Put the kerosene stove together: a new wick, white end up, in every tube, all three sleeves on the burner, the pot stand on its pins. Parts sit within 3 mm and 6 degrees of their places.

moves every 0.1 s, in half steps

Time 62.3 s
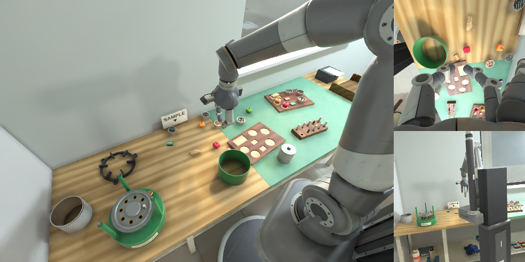C546 R528631392497600503466496594017t500479676i530624657m500519678r470625657e576517315

R594500553499496497500
R595500551501496498500
R596500549501494498500
R599500548499494497500
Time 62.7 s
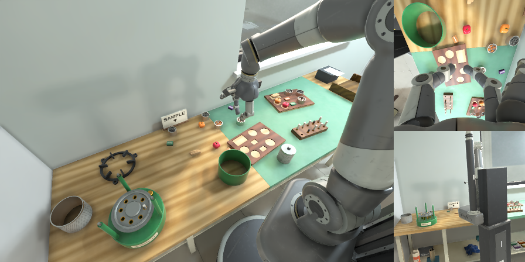C546 R549631403498600502462497592017t500479676i530624657m500519678r470625657e579517318

R601500545499496497500e520504523
R601500540498496499500
R601498539500496500500
R600500536501496498500
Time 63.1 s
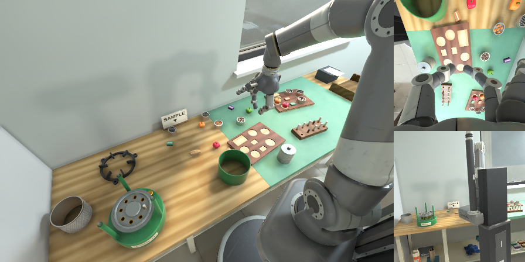C546 R572631413498600501459498591017t500479676i530624657m500519678r470625657e583519324

R601500534499496497500
R605500531499494497500
R605500531
R605500527501496498500
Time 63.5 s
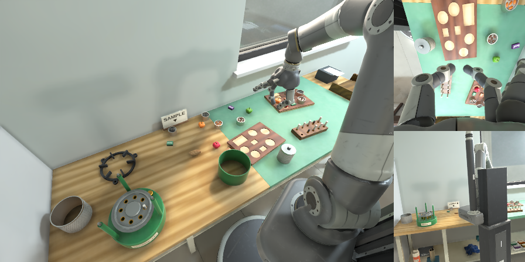C546 R594631420499600501455499590017t500479676i530624657m500519678r470625657e587521330

R604500524499496497500
R605502522498496499500
R604512520500496500500
R601526516501498498500
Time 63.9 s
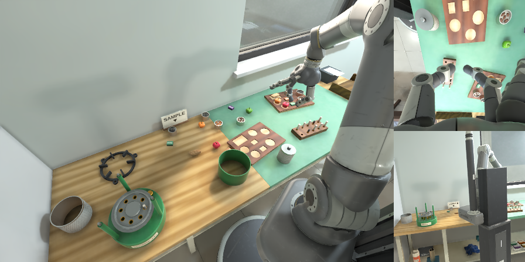C546 R618632425499600500453500588017t500479676i530624657m500519678r470625657e594524337

R588550512501498498500
R571574510
R552592508
R536598504501500498500
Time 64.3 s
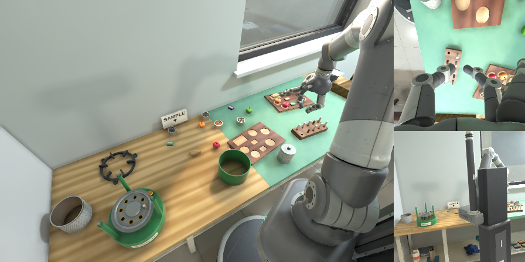C546 R634647427499600499452500588017t500479676i530624657m500519678r470625657e601531348

R520596501
R508586502e522530533
R502562501
R499536497
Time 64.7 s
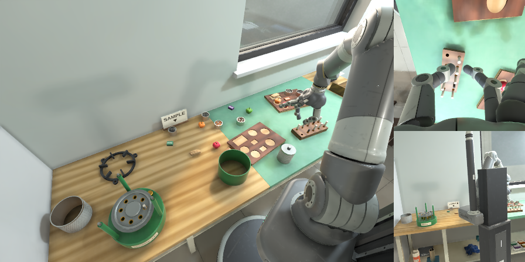C546 R637666427500600499452501588017t500479676i530624657m500519678r470625657e605538355

R496516498
hold
hold
hold
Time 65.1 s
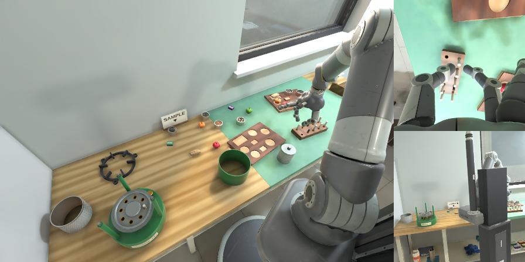C546 R637668427500600500452500588017t500479676i530624657m500519678r470625657e605538356

hold
R500508500
R501518498
R499524497
R499524497
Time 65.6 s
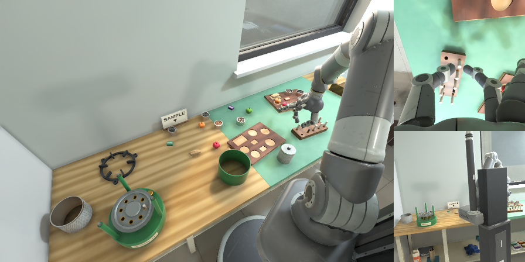C546 R637671427500600500452500588017t500479676i530624657m500519678r470625657e606539357

R500518500
R500510500
R500504500
hold
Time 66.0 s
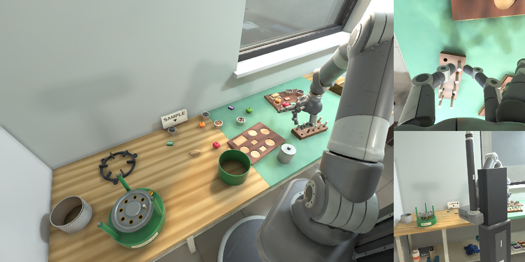C546 R637674427500600500452500588017t500479676i530624657m500519678r470625657e606541358

hold
Rt500505500m500496500
R499498497502500501500t500506500
Rm500495500
R501500498502500501500t500506500m500495500
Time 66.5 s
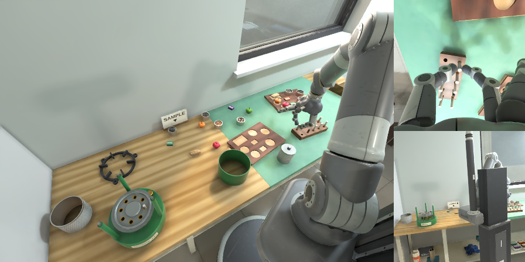C546 R637673427499600500452499588009t500483676i530624657m500515678r470625657e606540358

Rt500506500m500495500
R500498500502500501500t500503499m500497499
R500486500t500506497i500495504m500490495r500497503
R500474500t500509495i500493506m500483492r500493506
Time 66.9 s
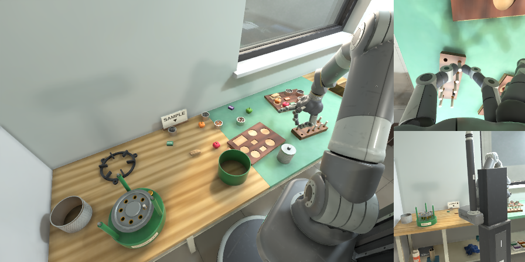C546 R637672427499600502452498588005t500486676i530623658m500514678r470624658e607539357

R500464500t500510495i500492506m500482492r500492507
R498458499t500511495i500492506r500492506
R498440499i500492506r500492506
R496420500i500492505r500492506
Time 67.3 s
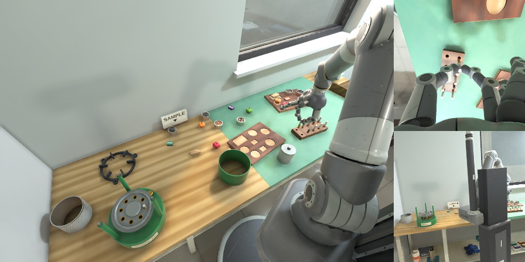C546 R637663427499600502452498587004t500486676i530613666m500514678r470614666e605535352

R486406497i500492505r500492505
R475400497i500492505
R462402497i500492505
R447408494i500492505r500494503
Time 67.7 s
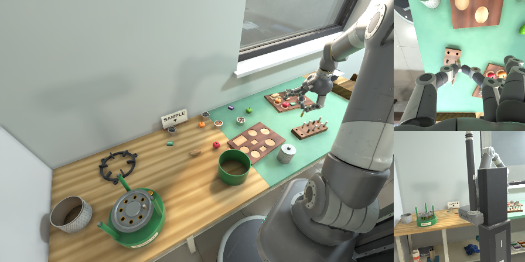C546 R632641426499600502452498588004t500486676i530604672m500514678r470606671e600528342

R429426490i500492504r500493504
R411446486497498501500
R400470482r500495502
R396488480500498500500
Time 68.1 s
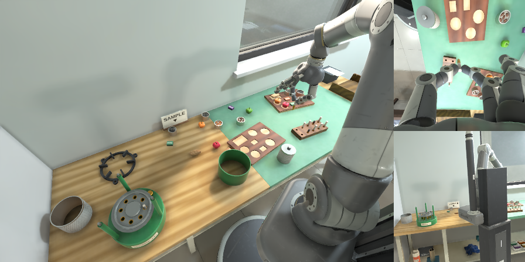C546 R613629423499600502451498587004t500486675i530596676m500514678r470599675e592522333

R395496478500496500500
R394498475i500498501r500497501
R397500474499496502500
R396502471499496502500
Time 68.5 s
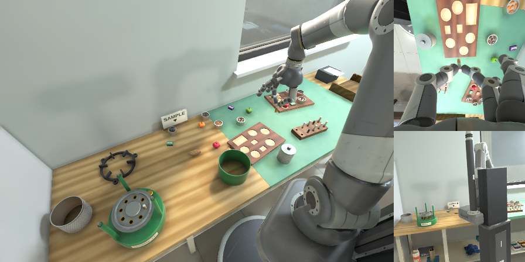C546 R590628418499600502449498586004t500486675i530595676m500514678r470595676e587519326

R396500467499496502500
R398500468499496502500
R399500466500496500500
R400500464500496500500
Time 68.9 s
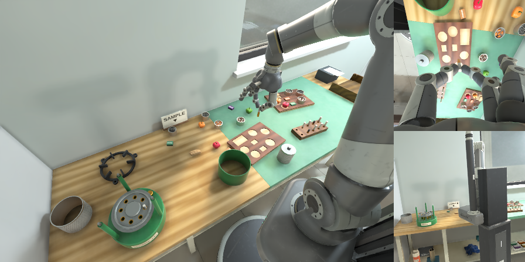C546 R568628410499600502446498584004t500486675i530594677m500514678r470594676e583518321

R399500460499496502500
R400500458499496502500
R401500456500496500500
R402498454500496500500
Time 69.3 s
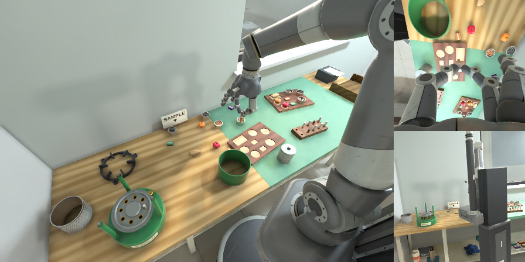C546 R546628401499600502444498583004t500486675i530594677m500514678r470594676e579517317

R404500451499496502500
R407500450499496502500
R407500448499496502500
R407500445499494502500
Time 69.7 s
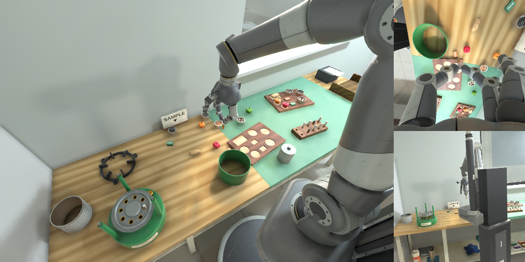C546 R524628390499600502441498581004t500486675i530594677m500514678r470594676e576517315

R409500444
R410500443500496500500
R412500439500496500500
R413500437499496502500
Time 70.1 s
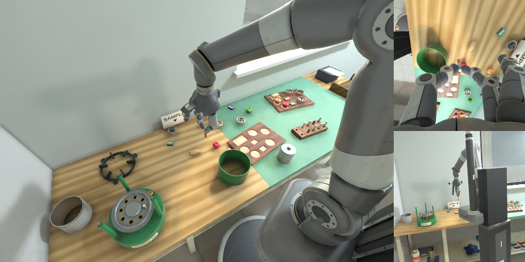C546 R504628377499600502439498579004t500486675i530594677m500514678r470594676e571518315

R414500435499496502500
R416500434499496502500
R418500431499496502500e475508510
R419498429499496502500
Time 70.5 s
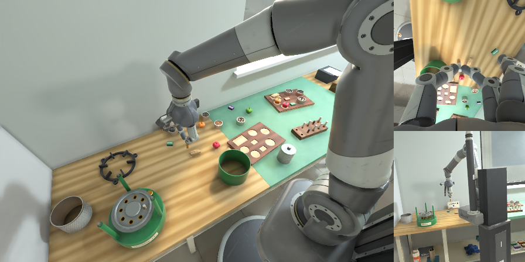C546 R486628362499600501437498577004t500486675i530594677m500514678r470594676e565519317

R422498428500496500500
R421500426500496500500
R422500426501496503500
R426500424499496502500
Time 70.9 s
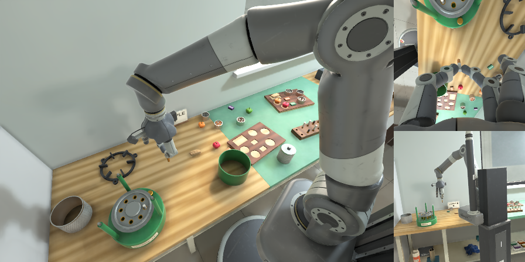C546 R468628346499600502434498575004t500486675i530594677m500514678r470594676e557522318

R427500422499496502500
R427500422
R431500417499496502500
R432500416
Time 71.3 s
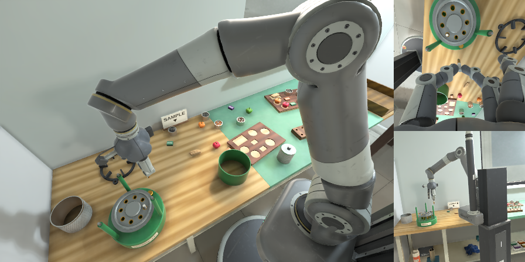C546 R452628329498600501432498574004t500486675i530594677m500514678r470594676e546526317

R434506416
R435514419
R439528419
R447546427e440538491
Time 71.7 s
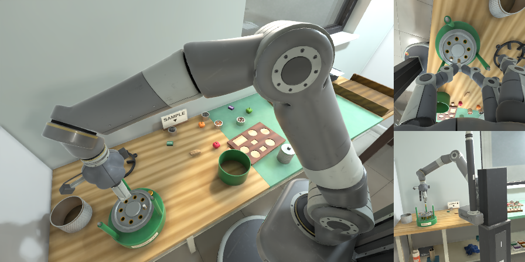C546 R438632310499600501432498573004t500486675i530594677m500514678r470594676e533532314

R460564445e448536497
R476570466e461530499
R490554484e478518500
R499534497e489510504
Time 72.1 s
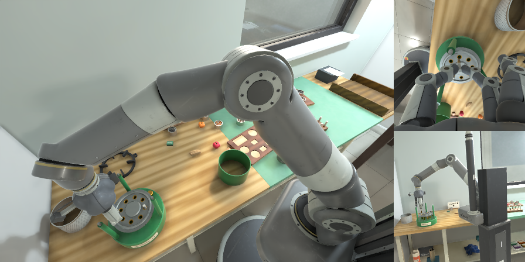C546 R432645301499600501432498573004t500486675i530594677m500514678r470594676e524539313

R502514501
R502504501500500500500
hold
hold
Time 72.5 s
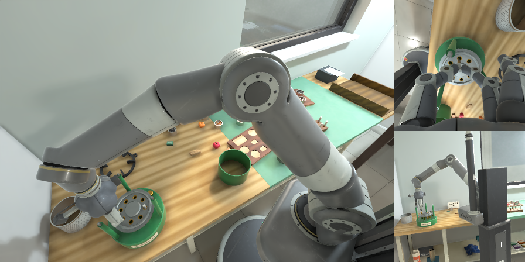C546 R432647301498600501432498573004t500486675i530594677m500514678r470594676e523540314

hold
hold
R498504499505498503500t500513494i500502499m500478489r500502499
R499508497509498504500t500521490i500503498m500466481r500503499
R500510496t500526487i500502499m500460476r500502499
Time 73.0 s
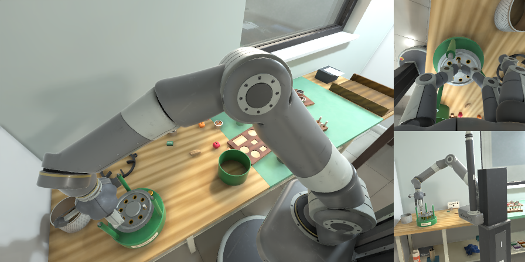C546 R432648301497600505431494572003t500487675i530596676m500513677r470597675e523539312

R500510500m500460476
R501514503i500499501r500499501
R500518500i500498501r500498501
R501522498
